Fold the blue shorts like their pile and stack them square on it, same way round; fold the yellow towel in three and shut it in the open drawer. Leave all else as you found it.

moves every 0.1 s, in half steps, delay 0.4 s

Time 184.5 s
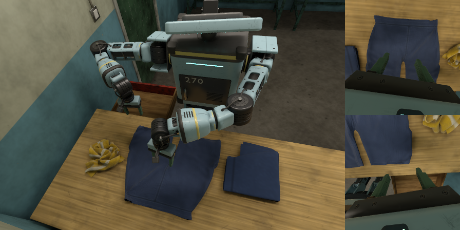C553 R425719415500600500400500510070e385659481 L470712338493599484409500542070e549653363

R503500489500496500500 L512500494500496500500 B500499493
R504500487 L514498493500496500500 B499499492
R506500486500496500500 L517500489500496500500 B499499491
R509500486500496500500 L520500490500496500500 B500499490
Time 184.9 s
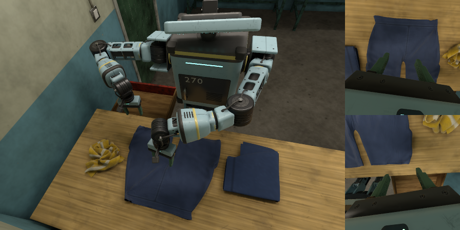C553 R425719415500600500400500509070e385658481 L470712338493598484409500542070e549653362

R510500484500496500500 L520500490500496500500 B500499489
R508500480500496500500 L520500487500496500500 B500499488
R510500479500494500500e497484472 L523500488500494500500 B500499487
R510500479500494500500 L524500490500494500500 B499499487
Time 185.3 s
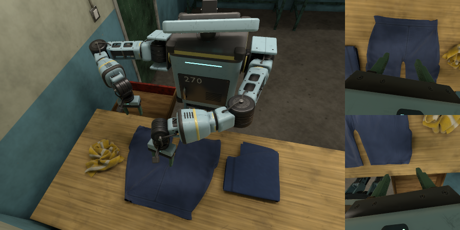C553 R425719415500600500400500509070e385657481 L470712338493598484409500542070e549653360

R510498477500494500500 L527500486500494500500 B499498486
R513500478500494500500 L528498485500494500500 B500498485
R510500477500494500500 L528500485500494500500 B500498484
R510500472500494500500 L530502484500494500500e529492490 B499498483
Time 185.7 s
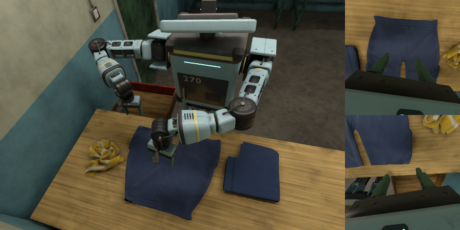C553 R425719415500600500400500509070e385654480 L470712338493598484409500542070e550653357

R513500473500492500500 L532500484500494500500 B499498482
R515498472500492500500 L534498483500492500500 B500498482
R514500470500492500500 L535502484502492499500 B500498481
R515500468500492500500 L536502482502492499500 B499498480
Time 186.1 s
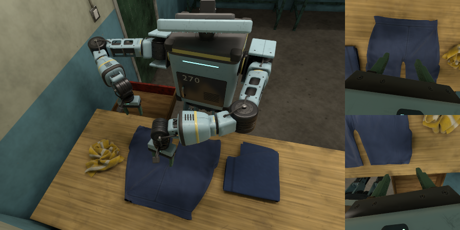C553 R425719415500600500400500509070e385652480 L470712338493598484409500542070e550652353

R516500469500492500500 L537500481500492500500 B499498480
R516500469498492501500 L538498483500492500500 B499498480
R515500468498492501500 L537498481500492500500 B499498479
R516500465500492500500 L539500480500490500500 B500498478
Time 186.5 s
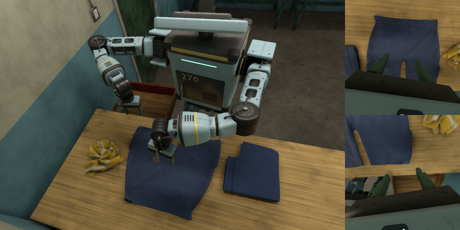C553 R425719415500600500400500509070e386650480 L470712338493599485409500542070e551651350

R518500464500490500500 L541500479500490500500e538492487 B500497477
R518500464500490500500 L543500478500492500500e539490489 B499497477
R517500467499492498500 L541500479500490500500 B499497477
R518498466499492498500 L542500481500490500500 B499498477
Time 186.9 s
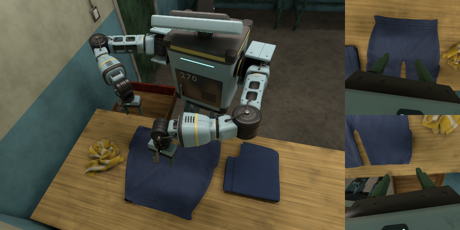C553 R425719415499600500400499509070e387649481 L470712338493598484409500542070e551651347

R519500463500490500500 L544504480500490500500 B499498476
R517500460500490500500 L544502477500490500500 B499497476
R517500462500490500500 L544498477500490500500 B500497476
R518500464500490500500 L543498478500490500500 B500497476
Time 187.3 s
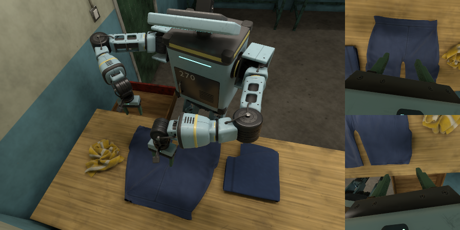C553 R425719415500600500400500509070e389648482 L470712338492598484409500542070e551650343

R519500463500490500500e508490455 L544500477502492499500 B499497475
R518500461500490500500 L546502476502490499500e542494490 B499498475
R518498461498490501500 L545500479500490500500 B499498476
R518498461498490501500 L544496477500490500500 B499497476
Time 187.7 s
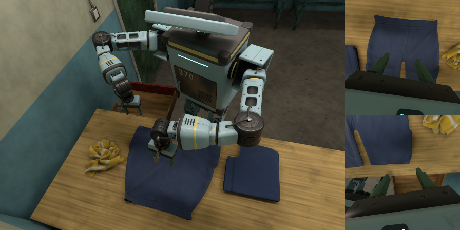C553 R425719415500600500400500509070e392647483 L470712338492598484409499542070e551650339

R519502463500490500500 L545502479500490500500 B499497475
R518500464500490500500 L544502480500490500500 B499497475
R518498461500490500500 L544500477500490500500 B500497476
R519500463500490500500 L544500477500490500500 B500498476
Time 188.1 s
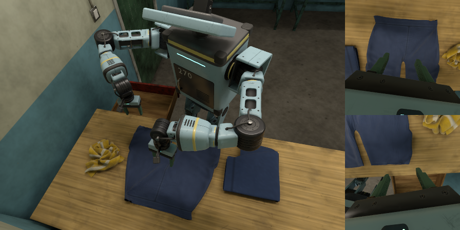C553 R425719415500600500400500509070e395646484 L470712338492598485409499542070e550649335

R519500463500492500500 L543500478500490500500 B499498476
R518500461500492500500 L543500478499490498500e541494492 B499497476
R518500464500490500500 L544498480499492498500e540494495 B499497476
R517500467500490500500 L542500481500492500500e542500494 B499497477
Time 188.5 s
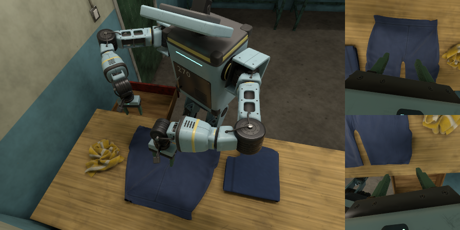C553 R425719415500600500400500508070e398646485 L470712338492598485409499542070e550650332

R516498465498490501500 L541500479500490500500e542500494 B499498477
R518502464500490500500 L543504478502490499500 B500498477
R518498464500492500500e513496464 L541498479500492500500 B500498478
R517500467500492500500e514494466 L537500481500492500500 B499497479
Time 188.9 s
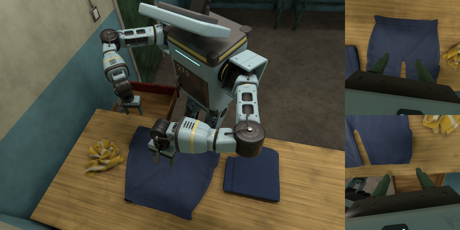C553 R425719415500600500400500509070e402647486 L470712338492598484409500542070e549650329

R515500468500492500500 L537500481500490500500 B499497479
R516500469500492500500 L538502483500492500500 B499498479
R516500469500492500500 L536500482500492500500 B499498480
R516502469500492500500 L535500480500492500500 B500498481
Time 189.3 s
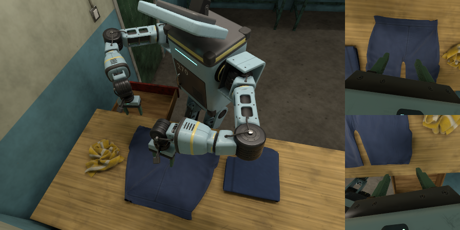C553 R425719415500600500400500509070e405647487 L470712338492598484409499542070e549650327

R512500471500492500500 L534500483500492500500 B500498481
R510500472500492500500 L532500484500492500500 B500498482
R513500473498494501500 L530500484500494500500 B499498483
R514498475498494501500 L530500484500494500500 B499498484
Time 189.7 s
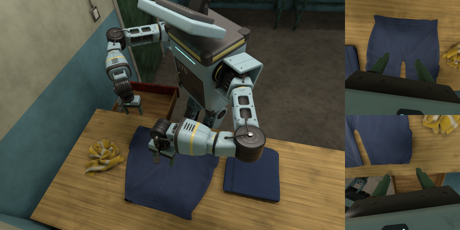C553 R425719415500600501400500509070e409647489 L470712338492598485409499542070e548651326

R512500476500494500500 L529500487500494500500 B499498484
R510500477500494500500 L527500486500494500500 B500498485
R510500479500494500500 L525500487500494500500 B500499486
R508500480500494500500 L523500488500494500500 B500499487
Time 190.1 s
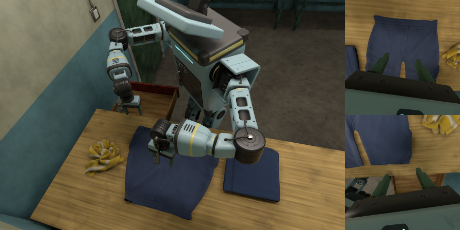C553 R425719415500600500400500509070e413649490 L470712338492598485409499542070e548652324

R511502481 L523500488 B500499487
R511500481500496500500e508494480 L521500489499496498500 B499499488
R507500483500496500500 L518500491499496498500 B499499490
R506500486500496500500 L516500492500496500500 B500498491
